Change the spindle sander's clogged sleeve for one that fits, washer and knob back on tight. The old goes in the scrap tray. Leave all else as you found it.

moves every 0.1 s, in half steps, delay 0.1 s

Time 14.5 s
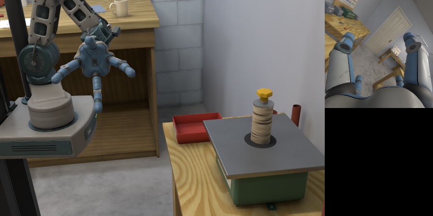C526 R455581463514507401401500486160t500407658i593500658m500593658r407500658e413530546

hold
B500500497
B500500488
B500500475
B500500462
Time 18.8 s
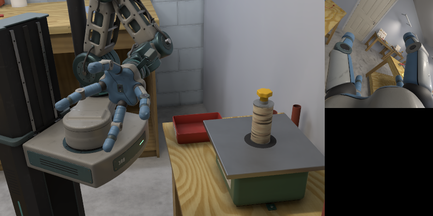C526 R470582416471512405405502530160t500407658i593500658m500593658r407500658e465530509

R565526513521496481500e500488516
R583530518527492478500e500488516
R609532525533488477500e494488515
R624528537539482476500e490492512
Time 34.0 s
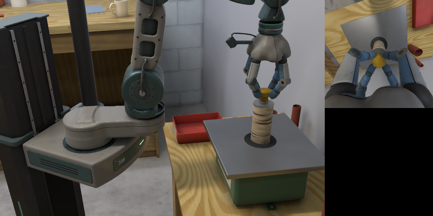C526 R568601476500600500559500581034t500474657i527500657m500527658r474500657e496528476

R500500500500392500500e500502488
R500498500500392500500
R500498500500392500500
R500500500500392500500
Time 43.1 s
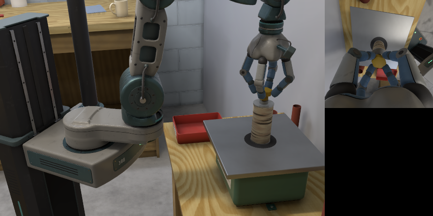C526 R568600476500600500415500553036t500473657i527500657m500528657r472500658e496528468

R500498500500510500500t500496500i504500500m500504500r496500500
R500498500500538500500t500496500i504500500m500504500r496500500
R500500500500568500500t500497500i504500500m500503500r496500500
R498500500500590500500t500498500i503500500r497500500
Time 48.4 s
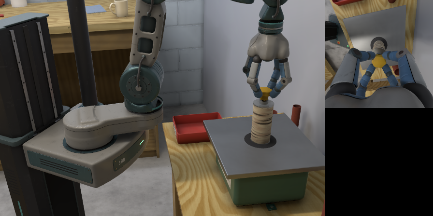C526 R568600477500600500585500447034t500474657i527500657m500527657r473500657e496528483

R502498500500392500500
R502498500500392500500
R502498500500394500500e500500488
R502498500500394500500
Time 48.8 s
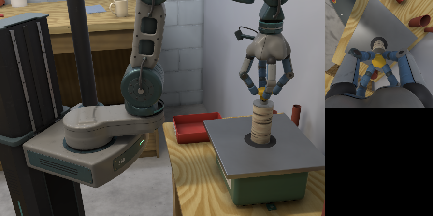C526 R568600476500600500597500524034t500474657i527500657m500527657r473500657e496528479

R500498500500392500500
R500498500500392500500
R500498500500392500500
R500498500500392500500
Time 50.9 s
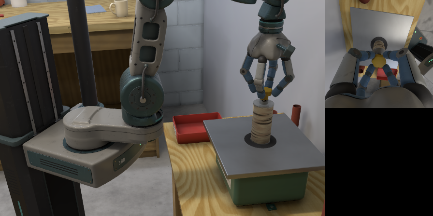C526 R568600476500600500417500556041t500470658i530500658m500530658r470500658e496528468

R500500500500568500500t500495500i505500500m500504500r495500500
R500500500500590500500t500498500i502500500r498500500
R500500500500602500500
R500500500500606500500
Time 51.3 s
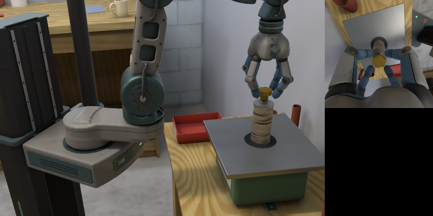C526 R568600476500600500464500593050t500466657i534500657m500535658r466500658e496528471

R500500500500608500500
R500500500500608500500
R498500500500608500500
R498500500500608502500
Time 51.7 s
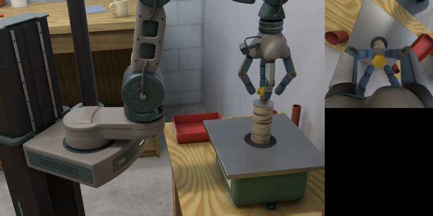C526 R568600477500600500533500594050t500466657i534500657m500535658r466500658e496528475

R500500500502608502500e501500524
R502500498500606500500
R500500500500606500500
R500500500500608500500
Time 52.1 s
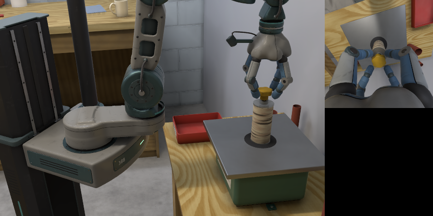C526 R568600477500600500594500533050t500466657i534500657m500535658r466500658e496528479

R500500500500608500500
R500500500500606500500
R500500500500606500500
R500500500500608500500
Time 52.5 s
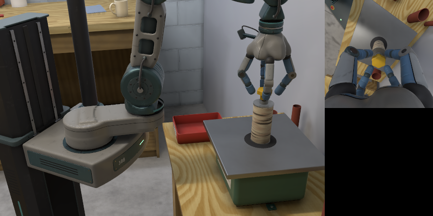C526 R568600476500600500589500455050t500466657i534500657m500535658r466500658e496528483

R500500500500608500500
R500498500500608500500
R500498498500608500500
R500500500500606500500
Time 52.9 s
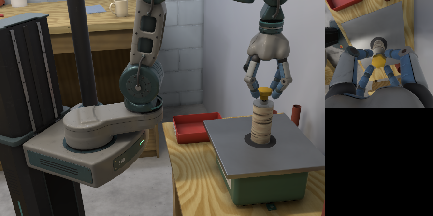C526 R568600477500600500539500408050t500466657i534500657m500535658r466500658e497529486

R500500500500606500500
R500500500500608500500
R498500500500608500500
R500500500500608500500
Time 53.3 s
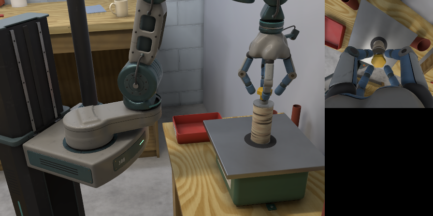C526 R568600477500600500452500412050t500466657i534500657m500535658r466500658e497529489

R500500500500604500500
R500500500500592500500
R500500500500574500500
R500500500500544500500
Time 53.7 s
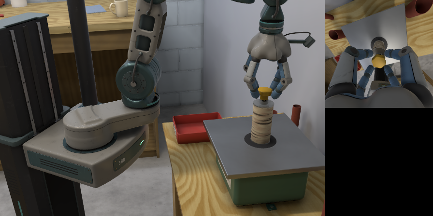C526 R568600477500600501408500462050t500466657i534500657m500535658r466500658e497529491

hold
hold
hold
hold
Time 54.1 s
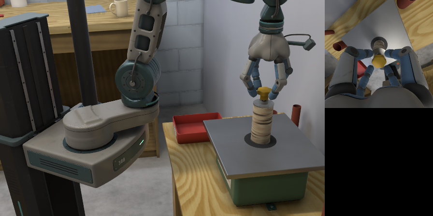C526 R568600477500600501405500468050t500466657i534500657m500535658r466500658e497529491

hold
hold
R500500498
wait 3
R500500500500498500500t500505500i495500500m500494500r506500500
hold
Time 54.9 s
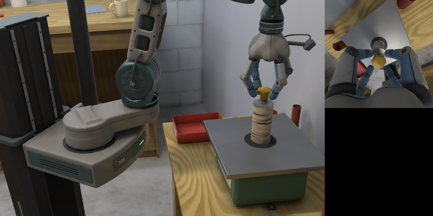C526 R568600476500600501405500468048t500467657i533500657m500533658r467500658e497529491

R500500500500496500500t500505500i495500500m500494500r506500500
R498500500500490500500t500505500i495500500m500494500r506500500
R500500500500464500500t500505500i495500500m500494500r501500500
R500500500500434500500t500501500i499500500m500498499r502500499
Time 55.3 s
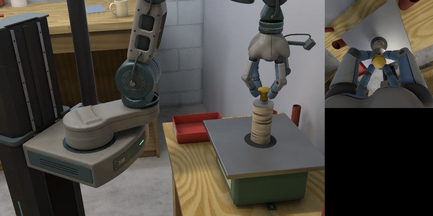C526 R568600477500600500410500456037t500472658i528500658m500528658r472500658e497529490

R500500500500410498500t500506497i491500496m500490495r511500495
R500500500500396498500t500511494i483500492m500481491r520500491e497498496
R500498500500392500500t500515493i477500489m500476488r525500488
R500498500500392500500
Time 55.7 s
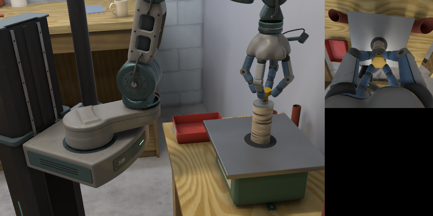C526 R568600477500600500462500408035t500473657i527500657m500527657r473500657e497529489

R500498498500392500500
R500496498500392500500
R500496500500392500500
R500496498500392500500
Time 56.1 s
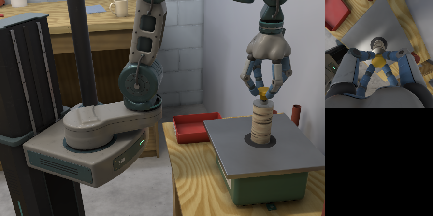C526 R568600477500600500540500408034t500473657i527500657m500527657r473500657e496528486

R500496498500392500500
R500496498500392500500
R500496498500392500500
R500496500500394500500
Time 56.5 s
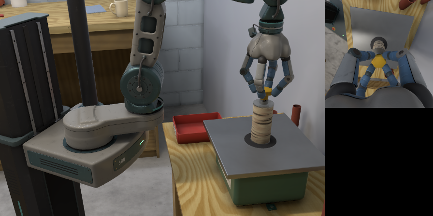C526 R568600477500600500597500475034t500473657i527500657m500527657r473500657e496528482

R500494500500394500500
R500494500500392500500
R500494498500392500500
R500494498500392500500e500500486
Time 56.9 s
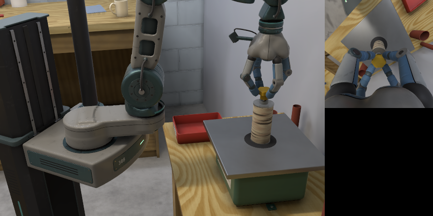C526 R568600477500600500586500552034t500473657i527500657m500527657r473500657e496528478

R500494500500392500500
R500494500500392500500
R500494498500392500500
R500496500500394500500
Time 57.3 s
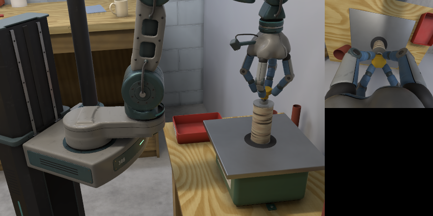C526 R568599476500600500522500597034t500473657i527500657m500527657r473500657e496528474

R500500500500394500500
R500500500500392500500
R500500500500392500500
R500500500500394500500
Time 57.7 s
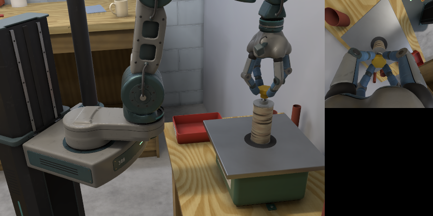C526 R568599476500600500454500589034t500473657i527500657m500527657r473500657e496528470

R498500500500408500500
R498498500500426500500
R500498500502456500500
hold
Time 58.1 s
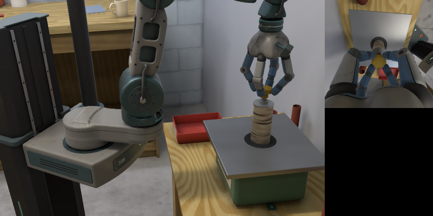C526 R568599477500600500414500552034t500473657i527500657m500527657r473500657e496528467

hold
Rt500509496i485500493m500484493r516500493
R500498500
R500486498500502500500
R497474496500506500500
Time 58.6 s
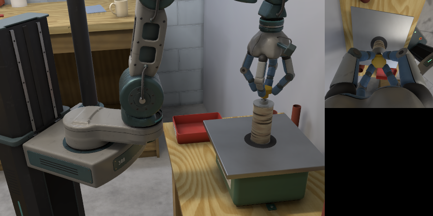C526 R568599476500600501415499552035t500473657i527500657m500527657r473500657e496528467

R485472482500516500500
R472476462500528500500e469496496
R459486441500534500500
R452494434500536500500t500510496i483500492m499482492r518500492
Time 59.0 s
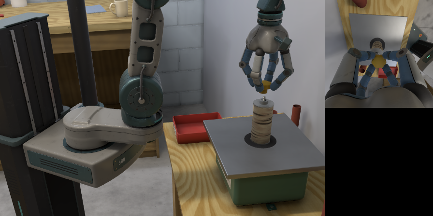C526 R562593469500600501425500567035t500473657i527500657m500527657r473500657e490528466

R452504430500536500500t500512495i481500491m499480491r520500491
R454510434498538502500t500510496i483500492m499482492r518500492
R462522447498538502500t500512495i481500491m499480491r520500491
R467532456500536500500t500513495i479500490m499478490r522500490
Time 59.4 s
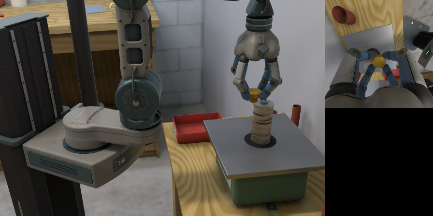C526 R553596456500600500447500585035t500473657i527500657m500527657r473500657e481527463

R475546463500536500500t500514494i478500489m499477489r523500489
R480556475500536502500
R490568485498536502500m499477489
R495578493498538500500
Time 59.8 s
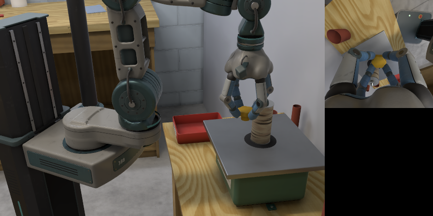C526 R549608450500600500471499596034t500473657i527500657m500527657r473500657e479527462

R498584498500538500500
R500586500500536498500
R500580500500530498500
R498568500500522500500
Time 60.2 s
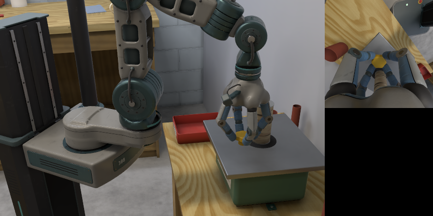C526 R548626449500600500497500600034t500473657i527500657m500527657r473500657e486527462

R500550502500512500500
R500532502
R500514500
Rt500511496i481500491m499480491r520500491
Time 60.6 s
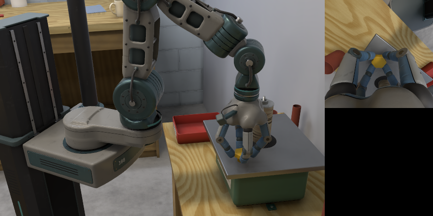C526 R548634450500600501503499600034t500473657i527500657m500527657r473500657e490528461

R500500500t500509497i485500493m499484493r516500493
Rm499484493
Rt500507497i488500495m499487495r512500495
Rt500503499i496500499m500496499r504500499
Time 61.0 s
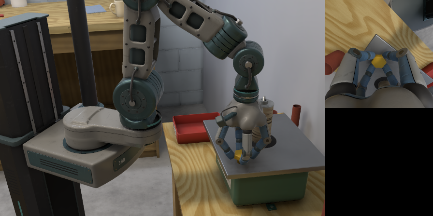C526 R548634449500600500503500600035t500473657i527500657m500527657r473500657e490528461

R500500500500502500500t500499500i501500500m500501500r499500500
R500500500500504500500t500497500i503500500m500503500r497500500
R500500500500504500500t500495500i505500500m500505500r495500500
R500500500500504500500t500490500i509500500m500510500r490500500
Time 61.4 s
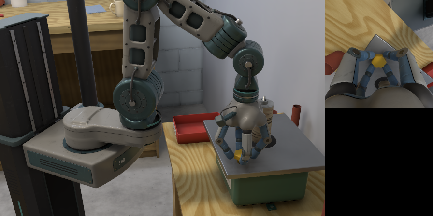C526 R548634449500600500505500600042t500470657i530500657m500530658r470500658e490528461

R500496500500504500500t500493500m500508500r492500500
R500478500500506500500i505500500m500504499
R500456500500508500500r499500499
R500430500500518500500
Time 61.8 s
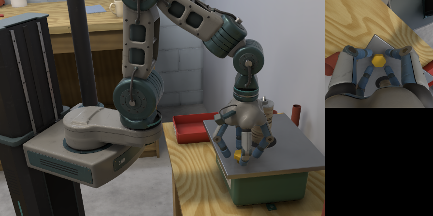C526 R548629449500600500509500600055t500463657i537500657m500537657r462500658e487527462

R500412500500530500500e465498521
R500404500500536500500e469500523
R500404502500538502500
R507414507500538502500
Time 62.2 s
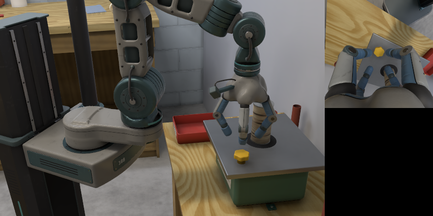C526 R548612450501600500530500595055t500463657i538500657m500537657r463500657e480527466

R512426516500538502500
R522442529500538502500
R530456540500538502500
R540474555500538500500
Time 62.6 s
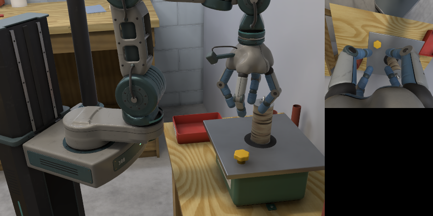C526 R553596455500600500558500581055t500463657i538500657m500537657r463500657e482527470

R546488564500538500500
R551496572500536500500
R553502571502536500500
R545516562502536500500
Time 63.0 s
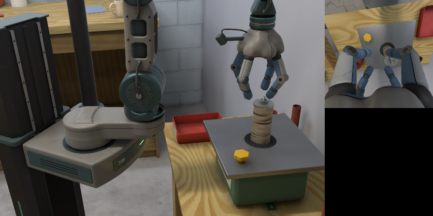C526 R562594468500600500576500565055t500463657i538500657m500537657r463500657e491527475

R533530546500536500500
R518544526500532498500
R505552509502526498500
R500544500502514498500
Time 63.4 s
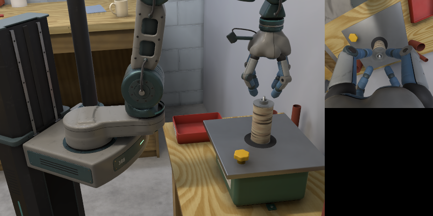C526 R568603477500600500591500542055t500463657i538500657m500537657r463500657e496528479

R500530498
R500516500
hold
hold
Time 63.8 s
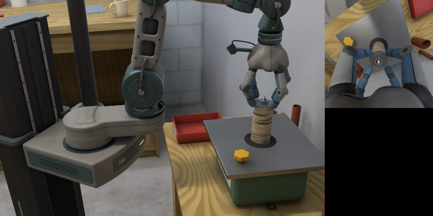C526 R568607477500600500592500540055t500463657i538500657m500537657r463500657e497528479

hold
Rt500504500i495500500m500496500r503500500
hold
Rt500504500i495500500r503500500
Rt500504500i495500500m500496500r503500500
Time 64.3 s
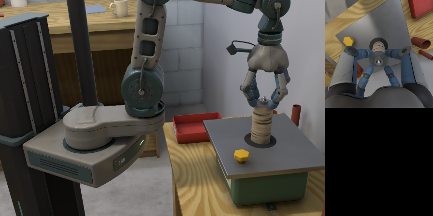C526 R568607477500600500592500540048t500466657i533500657m500534657r465500657e497528479

Rt500499500i499500500r503500500
Ri501500500m500496501r503500501
Rm500496501r503500501
Rm500496500r504500500
Rm500494500r505500500
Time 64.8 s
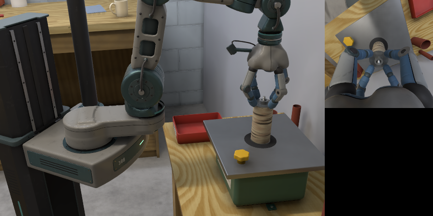C526 R568607477501600500592499540046t500465657i533500658m500530658r469500658e497528479

Rm500494500r506500500
Rm500494500
Rm500493499r506500500
Rm500498499r506500500
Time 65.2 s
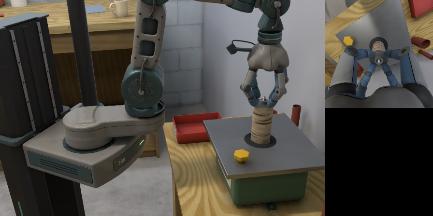C526 R568607476501600500592499540041t500465657i533500658m500526658r474500658e496528479

Rt500503499i494500498m500492497r506500497
Rt500510497i483500494m500482492r516500492
Rt500516494i475500489m500473486r525500486
Rt500514494i476500488m500471484r527500485
hold
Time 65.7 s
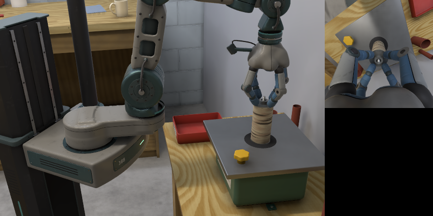C526 R568607476501600500592499540036t500470656i529500656m500525658r474500658e496528479

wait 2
R496496501
R496488501
R496474501
R494464501500502502500
R494456503500508500500
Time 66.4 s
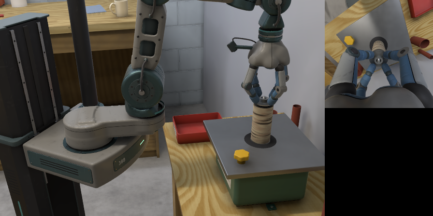C526 R568603476500600500592500540036t500470656i529500656m500525658r474500658e496528479

R489456510500516500500
R469470527500526500500
R452486545500534502500
R441496555500538502500e444496534
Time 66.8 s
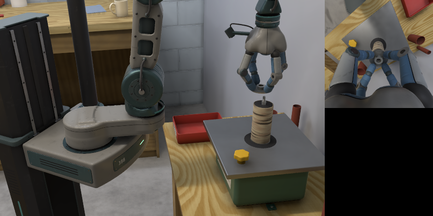C526 R562596482500600500597500522036t500470656i529500656m500525658r474500658e489527481

R440500557500538500500
R443506553500536500500
R448512548500536502500
R457524539500538502500
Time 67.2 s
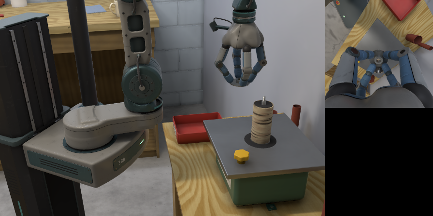C526 R551597492501600500600499498036t500470656i529500656m500525658r474500658e477527488

R464534533500538502500
R475548524500536500500
R484558514500536500500
R491570507500536500500
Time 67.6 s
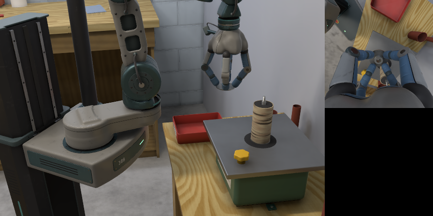C526 R544605498501600500595499470036t500470656i529500656m500525658r474500658e473528491

R496578503502536500500
R498582500502536500500
R500580500500536500500
R500574500500530500500
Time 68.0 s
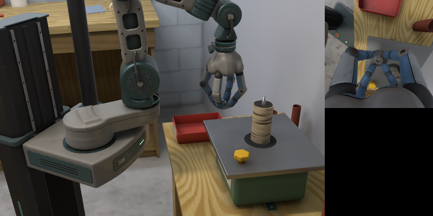C526 R543625499500600500582500443036t500470656i529500656m500525658r474500658e479527494

R500566500500524500500
R500550498
R500532498500504498500
R500514500
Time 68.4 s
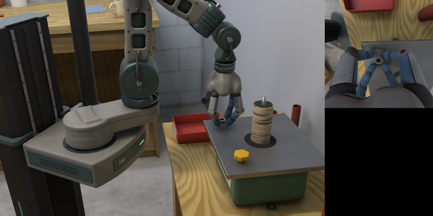C526 R543635499499600500575500434036t500470656i529500656m500525658r474500658e486527495

R498504500
hold
hold
Rt500511496i480500491m500476487r523500488
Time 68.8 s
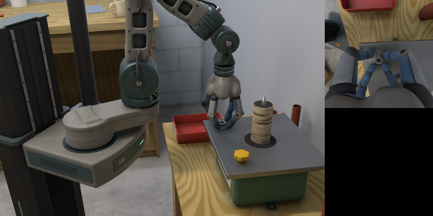C526 R543636499501600500575499434036t500470656i529500656m500525658r474500657e486527495

R500504500502502502500t500500499i495500497m500494495r506500495
R500504500502504502500t500487501i513500500m500516499r485500499
R500500500500504500500t500482501i519500501m500524500r477500500
R500480500500508498500t500484502i520500502m500527502r474500502
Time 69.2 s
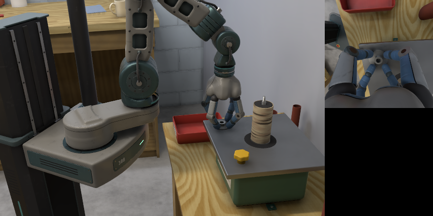C526 R543637499500600500573500432058t500459657i538500656m500536657r464500656e486527495

R500462500500512498500i511500501m500514501r486500501
R500452500497522494500t500498500m500505500r496500500
R498450500495532493500i501500500
R498450502495536493500m500499500r501500500
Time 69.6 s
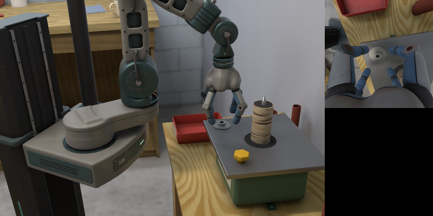C526 R543627499504600498561496421079t500452657i549500657m500549658r451500657e478527496

R500450500497536492500
R500450500497536490500
R500450500497536490500
R498450500499538490500
